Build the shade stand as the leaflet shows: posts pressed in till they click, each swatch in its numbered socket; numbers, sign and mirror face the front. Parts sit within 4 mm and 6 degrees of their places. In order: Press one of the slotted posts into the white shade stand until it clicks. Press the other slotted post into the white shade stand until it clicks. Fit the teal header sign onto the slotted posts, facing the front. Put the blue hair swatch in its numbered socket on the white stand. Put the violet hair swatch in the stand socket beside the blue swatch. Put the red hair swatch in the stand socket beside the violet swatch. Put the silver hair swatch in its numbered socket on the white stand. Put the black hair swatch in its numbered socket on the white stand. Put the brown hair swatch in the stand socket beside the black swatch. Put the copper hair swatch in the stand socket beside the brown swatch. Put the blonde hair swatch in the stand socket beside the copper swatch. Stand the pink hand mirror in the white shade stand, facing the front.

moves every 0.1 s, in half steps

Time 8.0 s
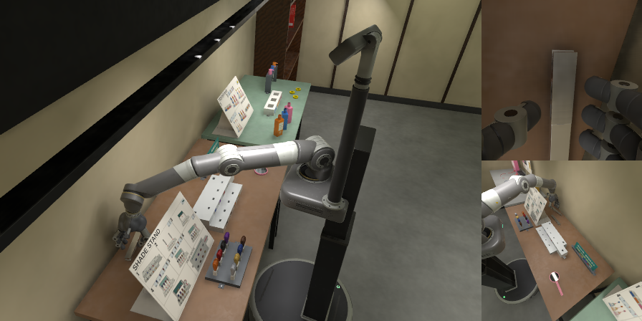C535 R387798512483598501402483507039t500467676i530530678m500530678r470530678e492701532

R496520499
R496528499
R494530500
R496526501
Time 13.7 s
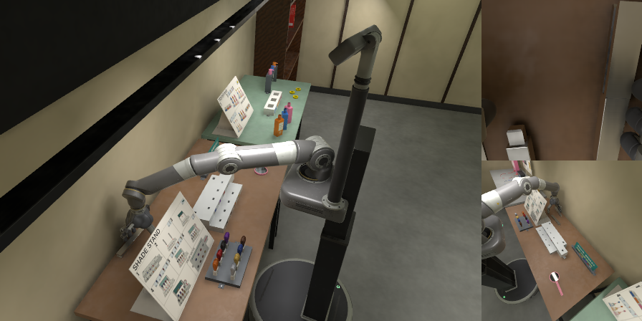C535 R397803521498600500408498538129t500423676i530576678m500575678r470575678e490702536

R522506490
R529502488
R531502489
R530502491i500499500
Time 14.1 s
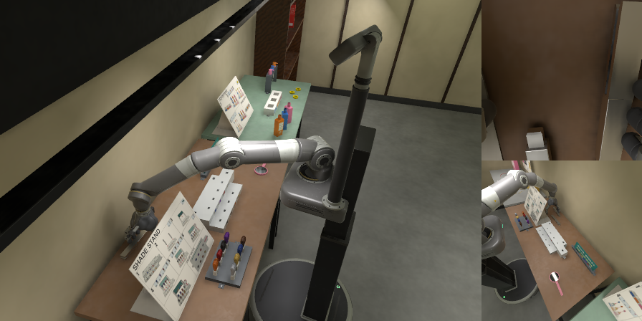C535 R403804519497600500407497538130t500423676i530576678m500576678r470576678e492693533

R528500490r500499501
R524500491i500498500m500499501
R514502496r500498501
Ri500499500
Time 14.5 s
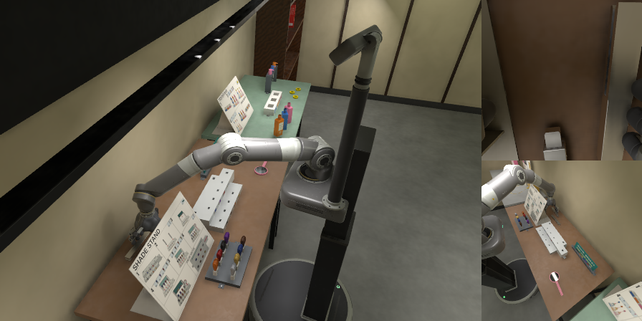C535 R407804517497600500407497538131t500422676i530575678m500576678r470577678e494687531

R500502500m500498500
Rr500497500
R499502502t500504500i500495500m500496500r500495500
R494502504t500512500i500487500m500488500r500488500
R487502506i500487500m500488500r500487500
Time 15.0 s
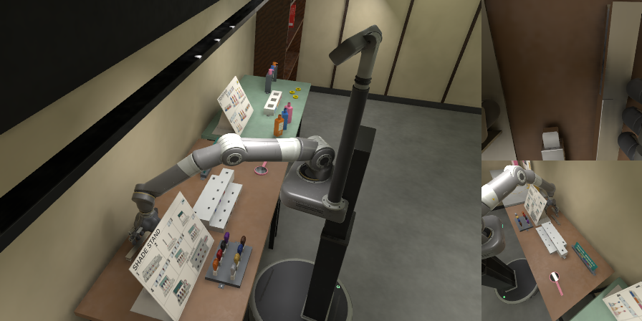C535 R406804517497600501407497538116t500429676i530567678m500569678r470570678e494688531

R486502506t500509500i500487500m500488500r500487500
R486502506t500505500i500487500m500499500r500487500
R483502507500500500500t500505500i500501500r500500501
R480502508t500506500
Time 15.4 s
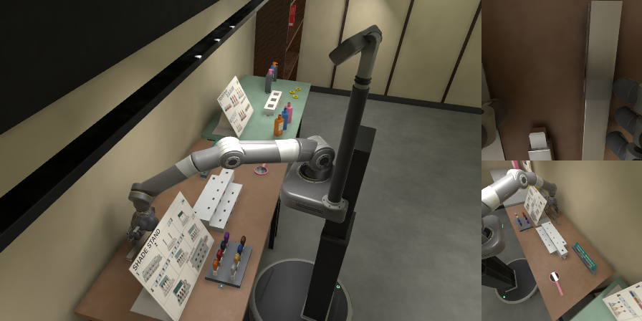C535 R402804519498600501407498538106t500436676i530559678m500565678r470561678e492692533

R480504510499498502500t500509500m500502500r500504500
R480502508501498503500t500510500
R483502507501498503500t500509500r500501499
R483506507501498504500t500507500r500501500
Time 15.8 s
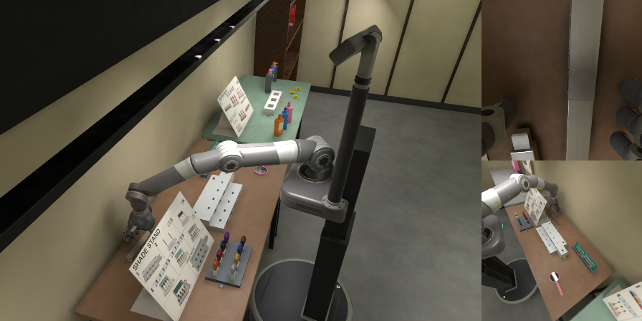C535 R398805521496600501407496536097t500446676i530563678m500566678r470564678e491698534

R483508507501498504500
R486506506501498504500
R486504504501498504500t500502500
R488504505501498504500t500502500
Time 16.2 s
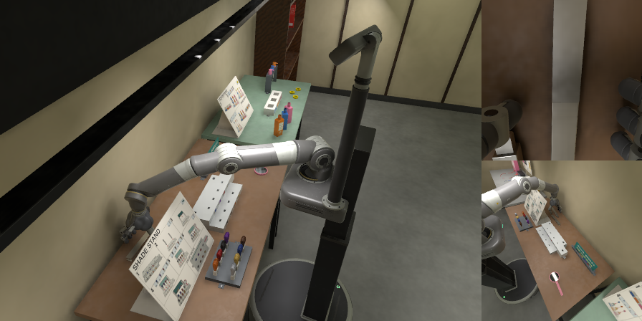C535 R395806522493600502407493535094t500449676i530563678m500566678r470565678e491701535

R490506505501498503500t500504500
R490506505501498503500t500510500
Rt500510500
R497506503501500503500t500510500
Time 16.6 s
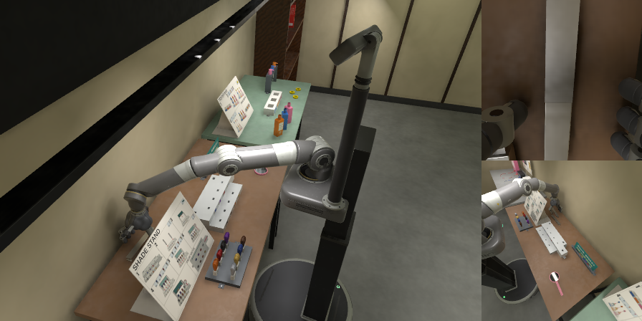C535 R393806522492600502406492534087t500455676i530563678m500566678r470565678e490704536

Rt500510500
Rt500511500
Rt500503499i500495500m500496500r500496500
Rt500515496i500487500m500487500r500487500
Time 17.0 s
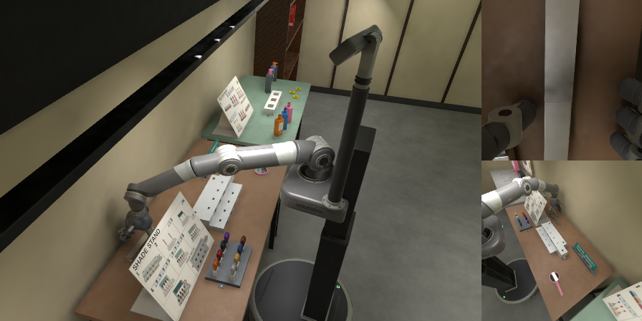C535 R393807523492600502406492534078t500463675i530560678m500564678r470562678e490703536

Rt500529490i500478500m500478500r500479500
Rt500539484i500474498m500473499r500474498
Rt500534485i500475497m500475497r500475497
Rt500522491i500478496m500478496r500478496
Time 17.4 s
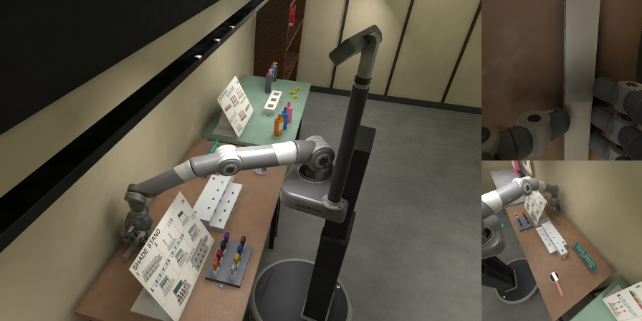C535 R393807523491600503406491534017t500496664i530535677m500537677r470538677e490703536

Rt500474512i500495501m500496501r500494501
Rt500463513i500495502m500493501r500491501
Rt500460512i500497502m500494501r500493501
Rt500469506i500499501m500497501r500497501
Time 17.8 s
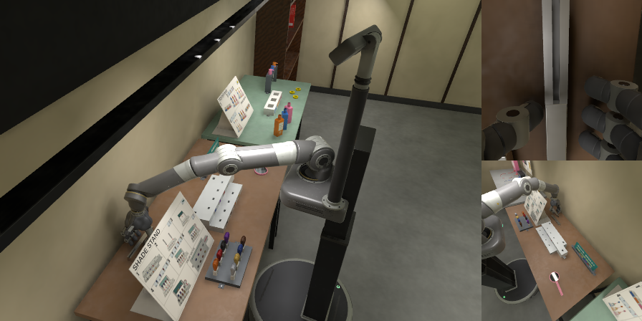C535 R393807523491600503406491534037t500470675i530530678m500530678r470530678e490703536

Rt500485503m500500501r500501500
Rt500501501i500495500m500496500r500496500
Rt500513499i500487500m500487500r500487500
Rt500515499
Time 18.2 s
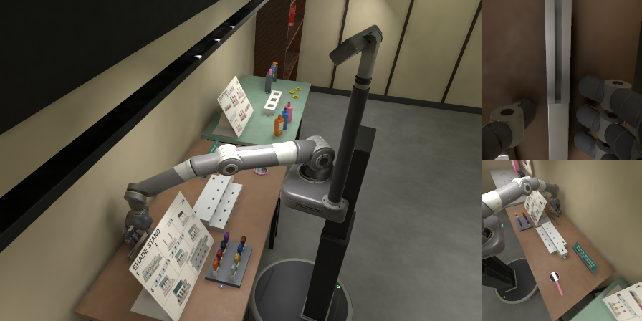C535 R394806522492600502406492534034t500465677i530522679m500522679r470522679e490703536

Rt500516499i500494500m500494500r500494500
Rt500511499i500498499m500498499
Rt500511496i500493498m500493498r500493498
Rt500521491i500485495m500485495r500485495
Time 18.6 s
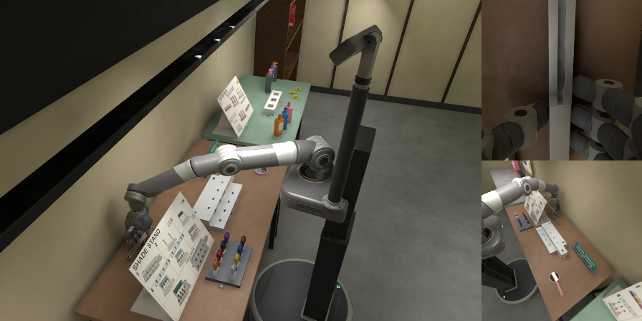C535 R393807523492600502406491534016t500477675i530515678m500516678r470517678e490703536

Rt500527487i500482494m500482494r500481493
R500500500i500485494
R500484500t500525488r500485494
R497466501499502502500t500524489i500487495m500486495r500486495
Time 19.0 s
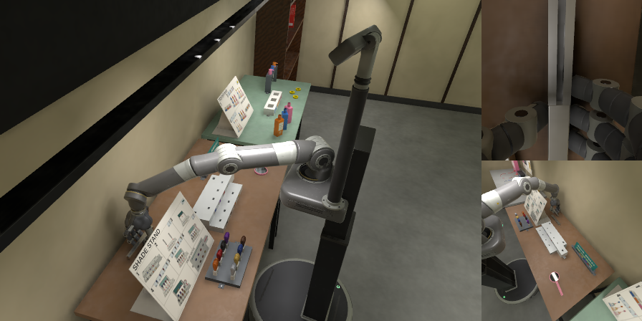C535 R393805523491600503407491534014t500477675i530514677m500514678r470515678e490702536

R499448502496510507500t500523490m500487495
R501442504490518511500t500522490i500488495r500487495
R501438504487524515500t500521491i500488496
R501440509486528517500m500488495
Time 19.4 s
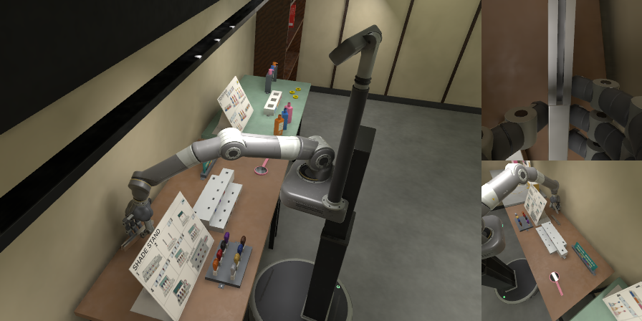C535 R393792523482598497414486549014t500477675i530514678m500514678r470515678e493684536

R502440507486528517500t500520492i500489496
R502442507486526517500r500488496
R502446507488526519500t500519492m500489496
R504448508488526519500
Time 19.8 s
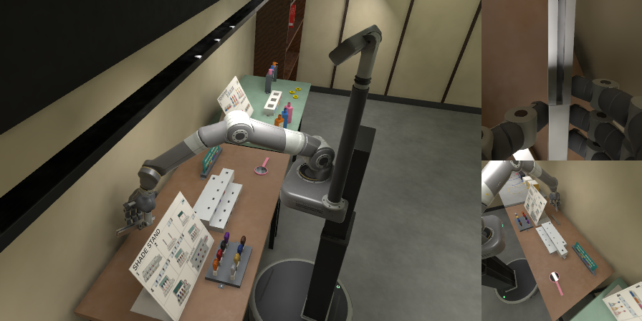C535 R393780525467594492429480567014t500477675i530514678m500514678r470515678e500666537

R506446508486526519500r500489496
R507446511486526519500t500518493i500490496
R509450511486526519500
R510450507486526519500
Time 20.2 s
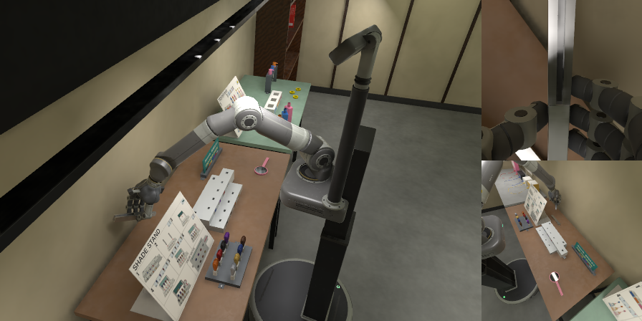C535 R394768527451587490447480582014t500477675i530514678m500514678r470515678e507653539

R510450507486526519500
R511450510486526519500
R513450513486524519500
R513450513488524519500
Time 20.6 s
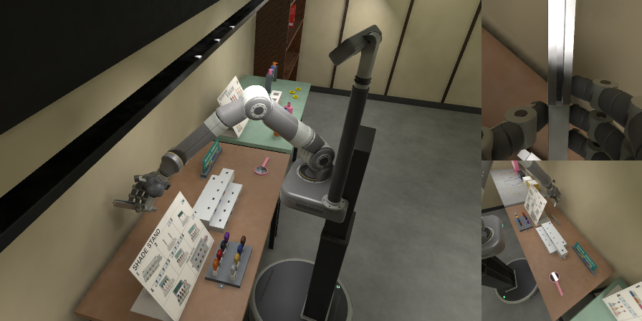C535 R396757529437578492467483593014t500477675i530514678m500514678r470515678e516642541

R517452514487526521500
R519452512485524520500
R520454515485524520500
R524454518487524521500
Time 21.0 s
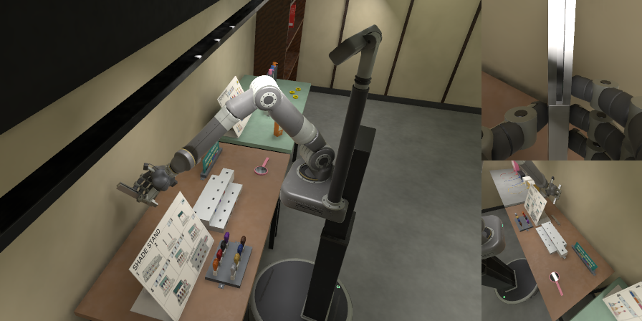C535 R400746532425566497488490599014t500477675i530514678m500514678r470515678e524634544

R529456515487524521500
R530456518487524521500t500517493m500490496r500490496
R533458521487524521500
R537460522486524523500
